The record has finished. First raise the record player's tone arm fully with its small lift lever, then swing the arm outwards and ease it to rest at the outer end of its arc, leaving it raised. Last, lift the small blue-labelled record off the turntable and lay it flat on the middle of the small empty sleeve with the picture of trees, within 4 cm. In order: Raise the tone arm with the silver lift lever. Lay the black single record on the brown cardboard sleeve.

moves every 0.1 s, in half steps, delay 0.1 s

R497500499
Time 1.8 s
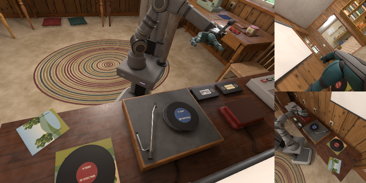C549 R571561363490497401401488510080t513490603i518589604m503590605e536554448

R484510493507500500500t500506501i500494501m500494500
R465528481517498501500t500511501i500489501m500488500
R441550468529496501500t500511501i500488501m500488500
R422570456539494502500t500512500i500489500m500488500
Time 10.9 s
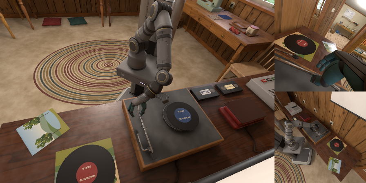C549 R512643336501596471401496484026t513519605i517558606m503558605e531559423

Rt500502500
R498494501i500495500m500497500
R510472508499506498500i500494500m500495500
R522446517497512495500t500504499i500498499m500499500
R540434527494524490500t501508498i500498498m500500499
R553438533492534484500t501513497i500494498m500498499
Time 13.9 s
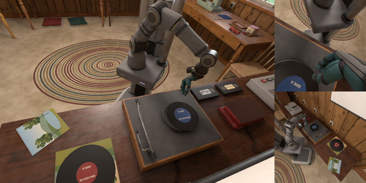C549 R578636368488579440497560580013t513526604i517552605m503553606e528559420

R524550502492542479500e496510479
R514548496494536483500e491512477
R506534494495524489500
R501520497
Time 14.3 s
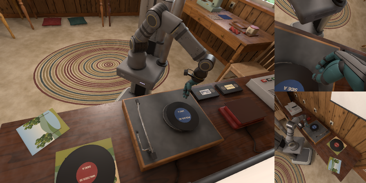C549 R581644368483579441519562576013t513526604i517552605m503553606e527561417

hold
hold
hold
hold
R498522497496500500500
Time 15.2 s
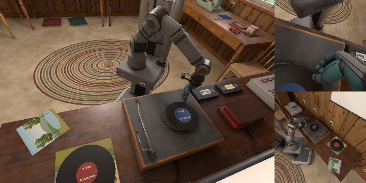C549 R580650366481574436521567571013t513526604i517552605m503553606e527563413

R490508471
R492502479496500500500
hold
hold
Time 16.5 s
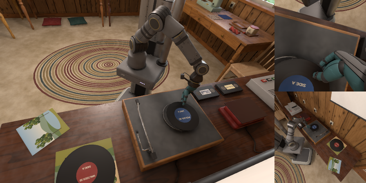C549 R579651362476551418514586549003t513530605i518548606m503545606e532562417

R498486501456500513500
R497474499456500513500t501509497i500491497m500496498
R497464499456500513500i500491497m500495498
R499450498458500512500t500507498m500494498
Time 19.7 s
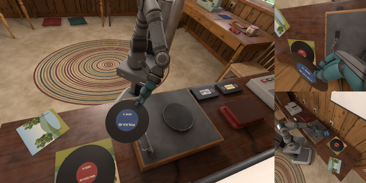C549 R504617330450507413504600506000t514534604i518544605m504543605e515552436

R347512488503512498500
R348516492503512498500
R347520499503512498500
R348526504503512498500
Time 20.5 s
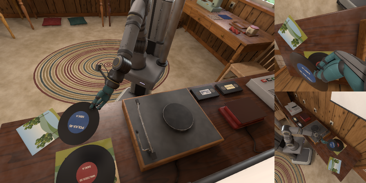C549 R458624330440513421508599510000t514534604i518544605m504543605e506554428

R354542526505510497500
R356544529505510497500
R360548531505510497500
R361554533504512495500
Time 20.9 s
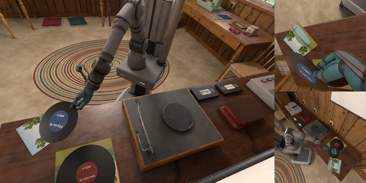C549 R435631333436516425510599512000t514534604i518544605m504543605e497558423

R365562533504510495500
R369572531502510496500e406552487
R381584528503510498500
R396594526503508498500
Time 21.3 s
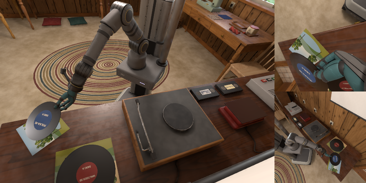C549 R415642338433519428513598514000t514534604i518544605m504543605e483565420

R424594521
R452586513503504498500
R475570506506502494500
R489554502512502488500
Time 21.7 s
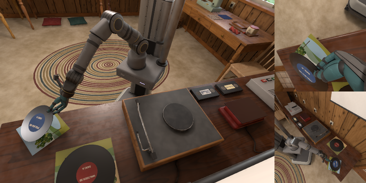C549 R405655340431522431515598516000t514534604i518544605m504543605e475574416

R496538500521500480500
R497528499527500472500
R497522499531500467500
R497520499534500463500e452564501
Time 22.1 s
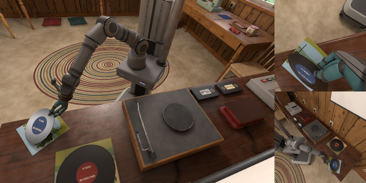C549 R405662340435538435527592528000t513535604i518544605m504544605e468580418

R499518498534500463500e458574488
R498518497534500463500e467586476
R496518498535500465500e477602455
R497520499535500465500
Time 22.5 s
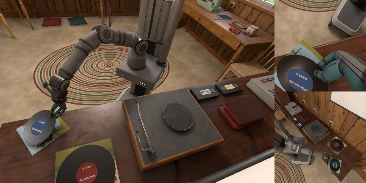C549 R405665340444561444543579543000t513536603i518545605m504544605e462592415

R499516503526500473500
Rt501516493i498488495m499492496
hold
hold
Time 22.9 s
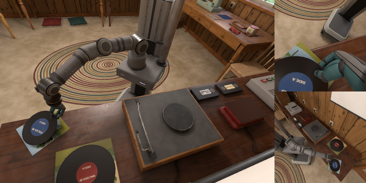C549 R405668340452573451551569551000t512536603i516546605m502545606e462603409

Ri500486494
R500500500
hold
Ri502485493
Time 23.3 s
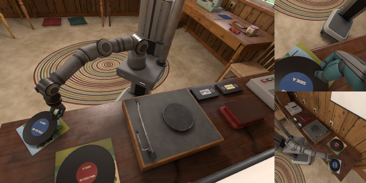C549 R405668340452573451551569552000t511536603i514546605m502545606e463604409

Rt503512495i503488495m502494497
Rt501504499i500496499m501498499
Rt499500500i495501500m499500500
Rt499499500i496502500m499501500
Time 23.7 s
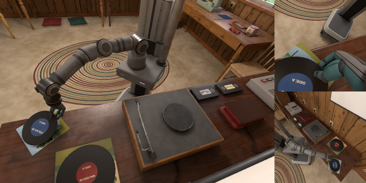C549 R405668340452573451552568552000t512534604i516547605m502546606e463604409

Rt499498499i498502499m499502499
Ri499502499m500502499
Rt500494500i499505500m500507499
Rt501487501i501511500m501512499
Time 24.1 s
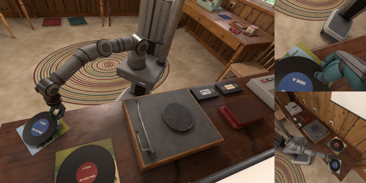C549 R405668340452573451552568552005t511532603i513550605m501549606e463604409

Rt501483502i502515501m501514500
Rt501481501i503517500m501516500
Rt501480500i503518500m501517500
Rt501480500i502518500m501518500
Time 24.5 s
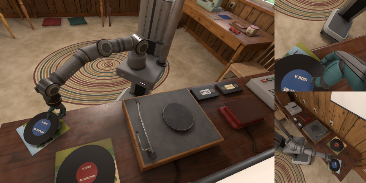C549 R405668340452573451552568552045t512511605i516569605m503568605e463604409

Rt501482500i501518500m501519500
Rt500487500
Ri501505499
hold
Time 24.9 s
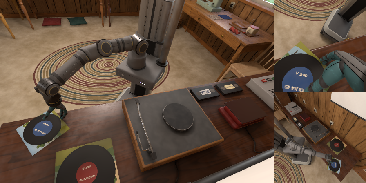C549 R405668340452573451552568552080t512493604i518586605m503586605e463604409

hold
R503500505
R509498511
R520492521
R530484531
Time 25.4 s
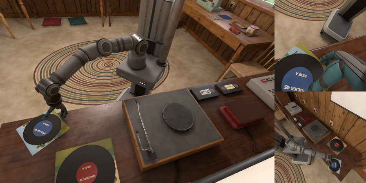C549 R405668341452573451552568552080t512492604i518587605m504587605e462601411

R535460535
R536436536
R533416536
R531408532e512430547
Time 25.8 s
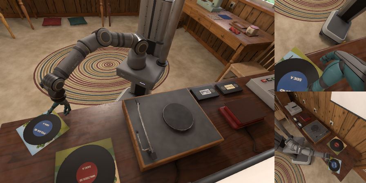C549 R410662346452573451551569551080t512492604i518587605m504587605e462588418

R528414527502500499500e513442541
R522426521
R514450515
R508472509
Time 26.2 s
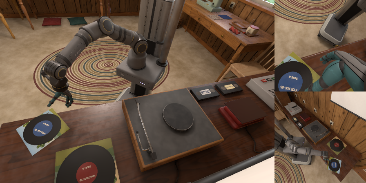C549 R415649350452573452551568552080t512492604i518587605m504587605e464580424

hold
hold
hold
hold
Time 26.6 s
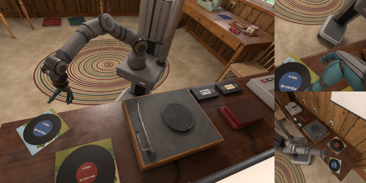C549 R415647351452573452552568552080t512492604i518587605m504587605e464579424

hold
hold
hold
hold
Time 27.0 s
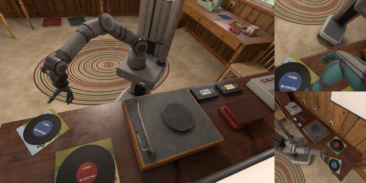C549 R415646351452573452552568552080t512492604i518587605m504587605e464579424

hold
hold
hold
hold
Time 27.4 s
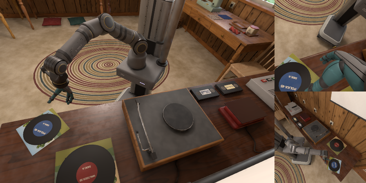C549 R415647351452573452552568552080t512492604i518587605m504587605e464579424

done
